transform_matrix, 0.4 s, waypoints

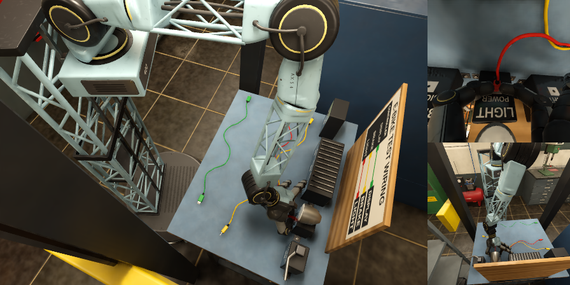R 629 -315 50, 52 -9 -85, 26 96 5, 8, tips 0 -20 157, 30 127 155, 0 10 159, -30 129 153. Base. Camera 409 -576 1038, -7 50 -86, 100 4 -5
matrix: -0.816 0.258 0.518 0.629 0.248 0.965 -0.090 -0.315 -0.523 0.055 -0.851 0.050; gripper: 0.008; thumb: 0.000 -0.020 0.157; index: 0.030 0.127 0.155; middle: 0.000 0.010 0.159; ring: -0.030 0.129 0.153
base: 0.000 0.000 0.000

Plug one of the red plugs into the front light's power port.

matrix: -0.817 0.255 0.518 0.623 0.246 0.965 -0.088 -0.314 -0.522 0.055 -0.851 0.059; gripper: 0.011; thumb: 0.000 -0.023 0.157; index: 0.030 0.127 0.154; middle: 0.000 0.013 0.159; ring: -0.030 0.130 0.152
